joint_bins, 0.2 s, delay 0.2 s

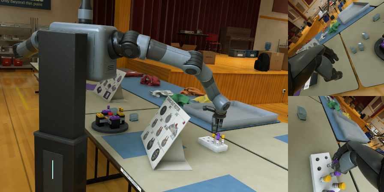R joints 37 76 -71 60 133 -22 -45, 535 -591 890, 0 0 -100, 99 12 0, 7, tips 17 35 123, 24 58 125, 6 58 124, -13 40 63. L joints 17 68 -17 104 73 -59 -4, 591 361 1089, 0 0 -100, -89 46 0, 39, tips 17 -19 124, 26 -74 125, 6 -75 124, -13 -40 66. Torso joints 818. Base. Camera -1066 -732 1425, 91 34 -23, 37 -93 8

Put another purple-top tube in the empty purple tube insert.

141 141 113 153 114 135 151 0 128 128 128 128 128 128 128 128 128 128 128 126 129 128 128 127 128 128 128 104 128 128 128 128 128 128 128 128 128 128 128 128 128 128 128 128
